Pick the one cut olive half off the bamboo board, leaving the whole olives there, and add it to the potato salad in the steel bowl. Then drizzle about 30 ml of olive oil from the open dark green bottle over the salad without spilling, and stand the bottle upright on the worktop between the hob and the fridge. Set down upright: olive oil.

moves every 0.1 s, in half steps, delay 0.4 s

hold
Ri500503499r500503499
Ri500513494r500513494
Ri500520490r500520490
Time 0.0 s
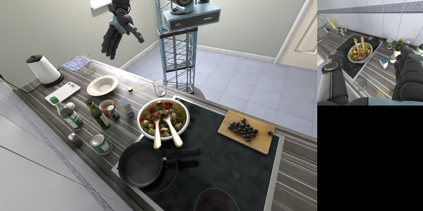C547 R450570416508543410403525503152t500408676i530590678m500590678r470590678e480438519

Ri500528482r500528482
Ri500522485r500522485
Ri500515489r500515489
Ri500507494r500507494
hold
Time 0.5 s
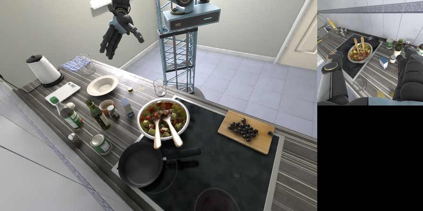C547 R450570416508543410403525503152t500408676i530609669m500590678r470609669e480438519

Ri500501499r500501499
R505502497t500504500m500497500
R515504493502496502500t500507500m500493500
R528510486503492505500t500510500m500490500
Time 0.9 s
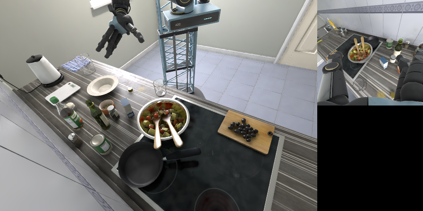C547 R450570416508543410403525503152t500407676i530622660m500590678r470622660e480438519

R540514478506490507500t500511500m500489500
R559522468506486509500t500510499m500490499
R575528458508482511500t500508499m500490499
R587534454511480514500t500506499m500490499
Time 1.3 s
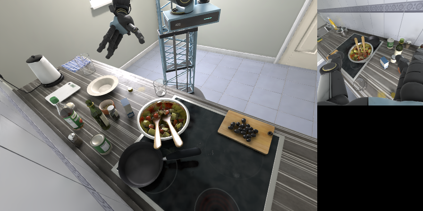C547 R452571415510544411403524501146t500414676i530623659m500583679r470623659e480438518

R592534451511478514500t500506500m500489500
R594534450511478514500t500507500m500489500
R592536451511478514500t500508500m500488500e505510456
R592536451511478516500t500508500m500488500e507512454
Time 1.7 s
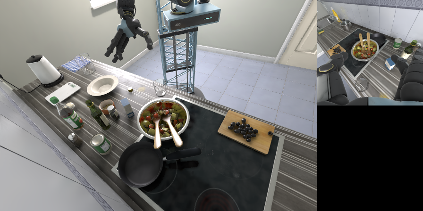C547 R466576407517550415402517491122t500425676i530623659m500570678r470623659e481439512

R594534450511478514500t500509500m500488500
R596534450511476514500t500509500m500488498
R594534448511478514500t500509500m500488492
R592534451511478514500t500509500m500489488
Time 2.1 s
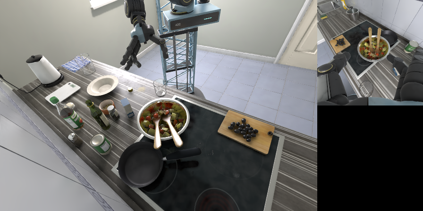C547 R485584397524558422403508476101t500432676i530623659m500556678r470623659e483441503

R594534450511478514500t500509500m500490485
R594534450511478516500t500509500m500496493e517522442
R596534448511478516500t500510496m500496494
R594534448511478514500t500511491m500497497
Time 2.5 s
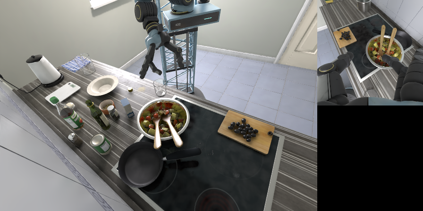C547 R504591387529566431408501462076t500442676i530623659m500540671r470623659e486444491

R594534450511478514500t500511486
R589534454509480514500t500511485m500499499
R581530457509480513500t500504492
R576528460509482513500t500502496e429572451
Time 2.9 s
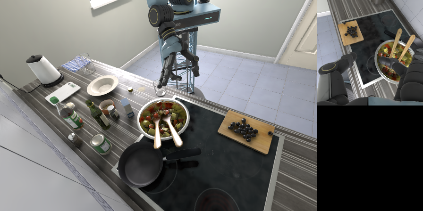C547 R524598377532574441415495447057t500453673i530623659m500534661r470623659e489450478

R573528457509482513500t500500498e428584445
R583530455509480513500t500502498e456588433
R596534452511478512500t500499503m500498500e483588424
R596536450511478514500t500502502i500499500m500494498r500499500
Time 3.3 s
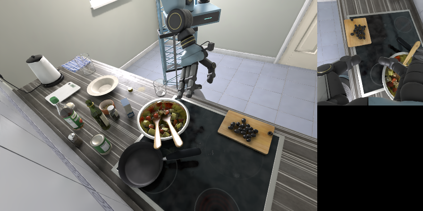C547 R541605368532581451424491435046t500463659i530623659m500533660r470623659e484460467

R594536450511478514500t500501500i500502498m500500501r500502498
R596536450509478514500t500502498i500504496r500504496
R596536450509478514500i500505496m500503501r500505496
R596536450509478514500i500505496r500505496
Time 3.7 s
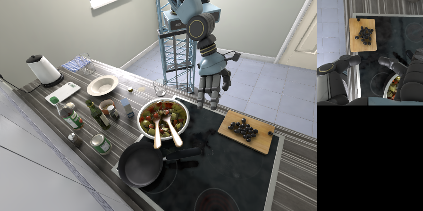C547 R558612358531587462435490424044t500463660i530622659m500531659r470622659e478479452

R594536450511478514500e577578429
R594538450509478514500i500501499r500501499
R589544454507480513500i500501499r500501499
R579552457506484511500
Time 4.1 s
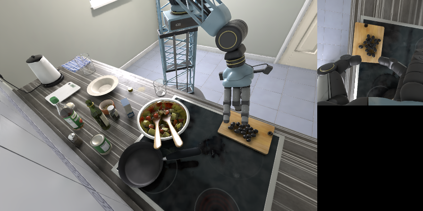C547 R577619348527593474449490414043t500465658i530624658m500532660r470624658e488496435

R562558465504488509500
R548562474503492505500
R533564481501496504500
R522560485498498502500
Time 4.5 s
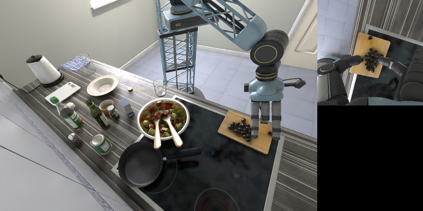C547 R595628339522596484463493407044t500465658i530623658m500532660r470623658e505513423

R514546491
R507530494
R502514498
hold
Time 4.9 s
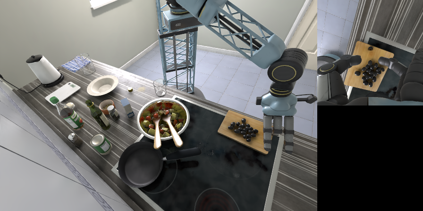C547 R603641334519597487467494406044t500465658i530623658m500532660r470623658e516526418

hold
hold
hold
R504506499t500503500m500499500
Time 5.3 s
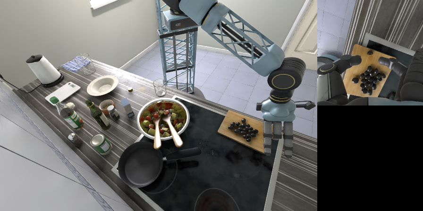C547 R604646334519597486467493406044t500465658i530623658m500532660r470623658e517529417

R505512497t500506500m500495500
R507518496t500506500
R507520494t500505500m500495500e512512498
R505518497t500500499i500501499m500498499r500501499e512510498
R504514499t500505498i500499501m500490496r500499501e508506498
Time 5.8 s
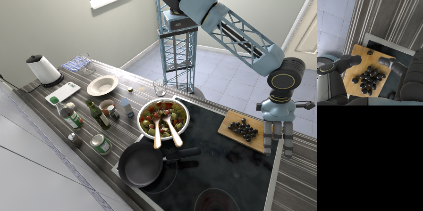C547 R604646333519597486467493406042t500466658i530623658m500532660r470623658e518530417

R502510500t500501500i500502498m500498500r500502498
R500508500t500501500i500501498m500496500r500501498
Rt500506498i500498501m500491497r500498501
Rt500500501i500504497m500502501r500504497
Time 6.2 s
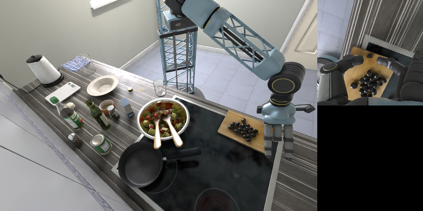C547 R606650333519597486467493406032t500471657i530623659m500527660r470623659e520532416

Ri500503497r500503497
Ri500507494r500507494
hold
Rt500504500m500496501
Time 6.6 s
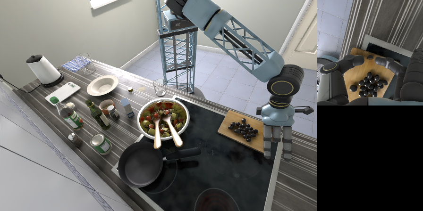C547 R606651333519597486467493406021t500474657i530618663m500518657r470618663e520533416

Rt500507499i500502498r500502498
Rt500506500m500495500
Rt500504500m500495500
Rt500503500m500495500
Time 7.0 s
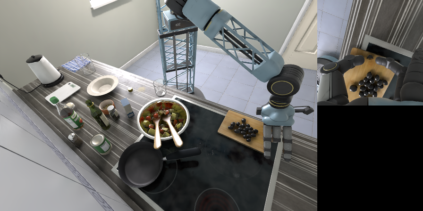C547 R606651333519597486467493406028t500473658i530624658m500524660r470624658e520533416

Rm500495500
Rt500503500m500495500
Rt500499499m500498499
Rt500501499i500496504m500497498r500496504
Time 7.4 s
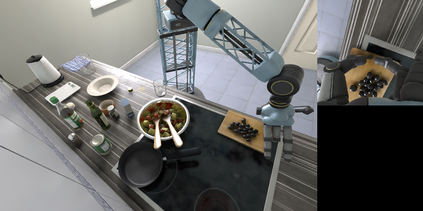C547 R606651333519597486467493406016t500479658i530624657m500518660r470624657e520533416

Ri500493506r500493506
Rt500503499i500493506m500497499r500493506
Rm500497499
Ri500496503r500496503
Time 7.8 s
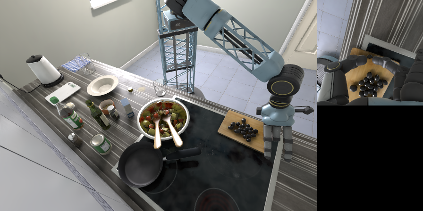C547 R606651333519597486467493406012t500480658i530624657m500515661r470624657e520532416

Rt500502499
hold
Ri500497502r500497502
R500492500
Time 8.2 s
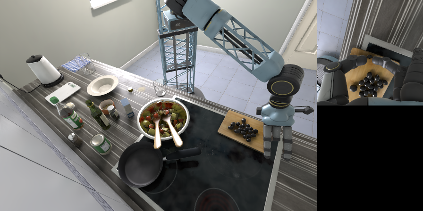C547 R606651333519597486467493406012t500480658i530618663m500515660r470618663e520532416

R498480500i500497502r500497502
R494456501i500497502m500496498r500497502
R489436504
R473416508500506500500
R455410511500512500500
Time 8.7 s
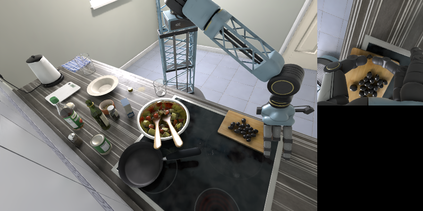C547 R606650332519597486467493406012t500480658i530613666m500515660r470613666e520531416

R430418518498520502500e451412530
R411438524498528502500e448410537
R397460527498534502500e449414541
R389478528496538503500e453424540
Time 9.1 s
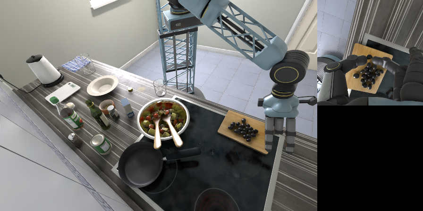C547 R601635334518597485464492407012t500480658i530611667m500515660r470611667e513520419

R387486529497538505500e459428541
R388488531497538505500
R388488531497538505500
R388488531497538505500
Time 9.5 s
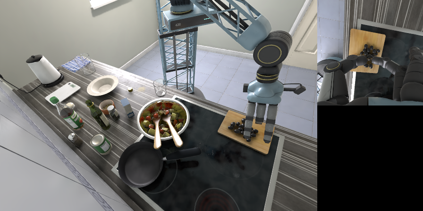C547 R581625339513597479444489418012t500480658i530611668m500515660r470611668e503502427

R387488529497538505500
R389486528497538505500
R389488528497540505500e492448540
R389488528497540505500e497450537
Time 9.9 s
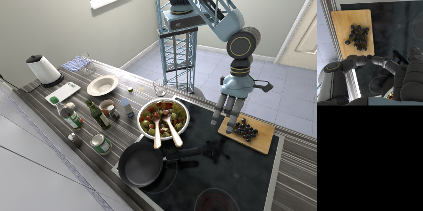C547 R558623345504596474424486436012t500480658i530611668m500515660r470611668e497489436

R390488530497538505500
R390488530497538505500
R389488528497538505500
R389488528497538505500
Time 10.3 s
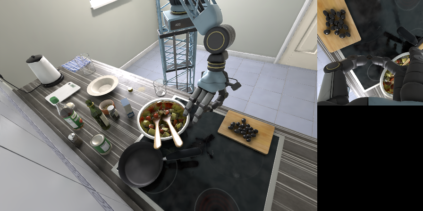C547 R535621351494596472410482460012t500480658i530611668m500515660r470611668e494478444

R391492528497536505500
R397500527497534505500
R413512522499526504500
R428522519499518504500
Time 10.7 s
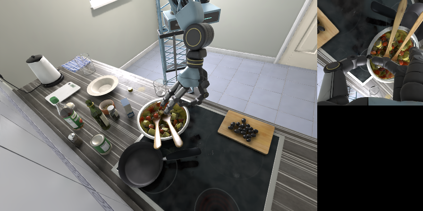C547 R513618357484595472403479485012t500480658i530611668m500515660r470611668e492471451

R442530516498512502500
R452536514500508502500
R457544511
R463546509
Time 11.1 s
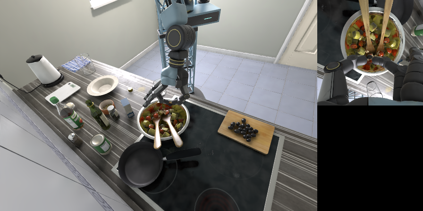C547 R494620362477594475403477504012t500480658i530611668m500515660r470611668e489469454

R473538508e500516488
R485524505498500500500
R493512504
hold
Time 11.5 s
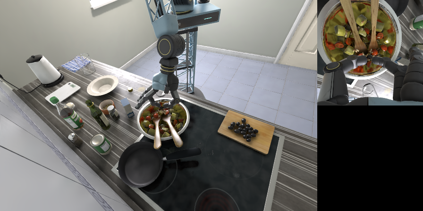C547 R485629365475594476403477508012t500480658i530611668m500515660r470611668e486474452

hold
hold
hold
Rt500501499m500498499
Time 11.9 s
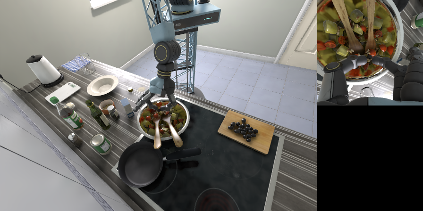C547 R483632365475594475403477508012t500480658i530611668m500515660r470611668e487475450

Rt500501500m500499500
R500498500t500499500m500501500
hold
Rt500498500m500502500
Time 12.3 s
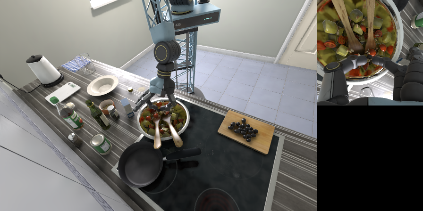C547 R483632365475594475403477508012t500480658i530611668m500515660r470611668e487475450

Rt500496500i500505496m500505500r500505496
Rt500493500i500509493m500508500r500509493
Rt500490500i500511492m500510499r500511492
R500500500t500488501i500509493m500511499r500509493
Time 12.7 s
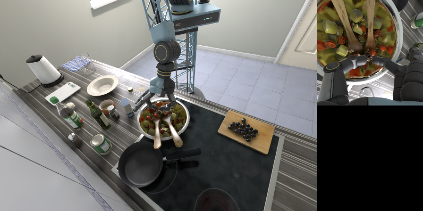C547 R483632365475594475403476508013t500479658i530611668m500516661r470611668e487475451

Rt500488502m500512500
Rt500492500i500502498r500502498
Rt500496499i500503497r500503497
Rm500502500
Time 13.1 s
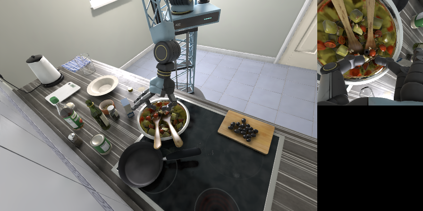C547 R483632365475594475403477508032t500471658i530623659m500526660r470623659e487475451

Ri500504496r500504496
hold
Ri500504496r500504496
R500494500i500503497r500503497
R500486500498502498500
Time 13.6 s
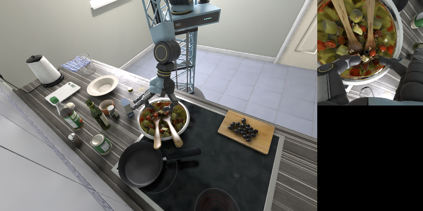C547 R483632365475594475403477508048t500463658i530621660m500534660r470621660e487475450

R498470500493504497500
R498452502489506496500i500503497r500503497
R489432508484508493500
R475418517478510492500
R454422524476512491500i500503497r500503497
R445438530478512490500
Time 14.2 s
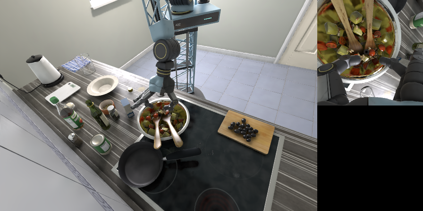C547 R483628365476593473403478511048t500463658i530621661m500534660r470621661e487470454

R437456533480510492500i500503497r500503497
R439466533482508493500i500503497r500503497e489468547
R448472533484508493500i500503497r500503497
R447476529487508495500i500503497r500503497e444490554
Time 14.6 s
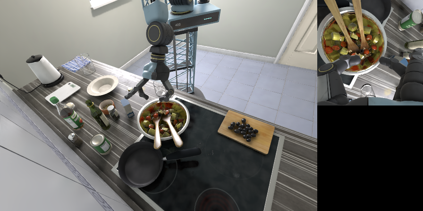C547 R477613369478590461403486520048t500463658i530619662m500534660r470619662e490458467

R444476528487506495500e440494557
R448474527487506495500i500505496e437496562
R456478525487506495500e442498557
R467484517489504496500r500506495e454502544
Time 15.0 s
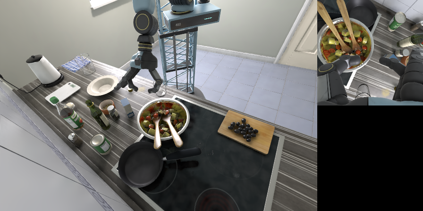C547 R465606375480585452404493528048t500463658i530617664m500534660r470617664e484453477

R483492507i500505496e469504527
Ri500505496
Rr500505496
R500500500r500505496
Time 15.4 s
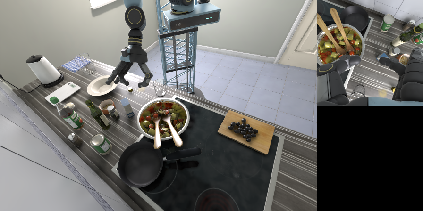C547 R455601380481582446405499532048t500463658i530620662m500534660r470615665e474452487

Rr500505496
hold
Rt500494508i500495504m500507507r500498502
R500500500t500479517i500485511m500524516r500487509
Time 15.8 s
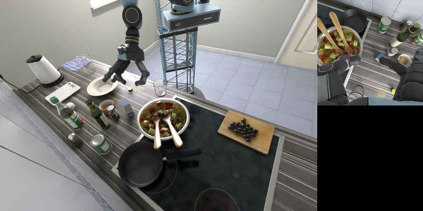C547 R454601381481581444405500532048t500463658i530624658m500534660r470619662e472453489

Rt500461520i500475517m500543518r500475516
Rt500453512i500472517m500547511r500476515
Rt500468504i500479511r500480510
Rt500482499m500514499
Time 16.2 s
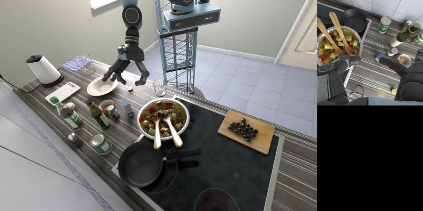C547 R454601381481581444405500532055t500460662i530622659m500538664r470622660e472453489

Rt500491498i500495502m500504499
Rt500494498m500501499r500498501
R500500500500502500500t500498498i500497500m500499499r500497500
R496500501498502500500t500504499i500494500m500495500r500494501
